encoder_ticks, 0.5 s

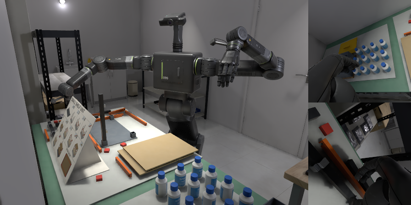R joints 90 66 -122 62 81 -93 102, 331 -623 89, -35 24 -91, -39 -92 -10, 38, tips 15 21 124, 24 73 126, 6 74 125, -10 40 66, -22 39 60. L joints 90 95 -48 131 95 -92 37, 297 369 407, 0 0 -100, -100 0 0, 96, tips 15 12 123, 21 -106 124, 4 -106 125, -13 -107 122, -28 -104 102. Torso joints 386. Base. Camera 1245 567 598, -82 -49 -30, -51 86 0
3077,2797,661,2758,2970,995,3207,38,15,21,124,24,73,126,6,74,125,-10,40,66,-22,39,60,3070,3128,1500,3535,3132,1006,2465,96,15,12,123,21,-106,124,4,-106,125,-13,-107,122,-28,-104,102,386,0,0,2048

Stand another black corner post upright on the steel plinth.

3037,2746,661,2693,2974,955,3232,38,16,21,124,24,74,126,6,74,125,-10,40,66,-21,39,60,3069,3129,1498,3536,3131,1009,2465,96,15,12,123,21,-106,124,4,-106,125,-13,-107,122,-28,-104,102,387,0,0,2048
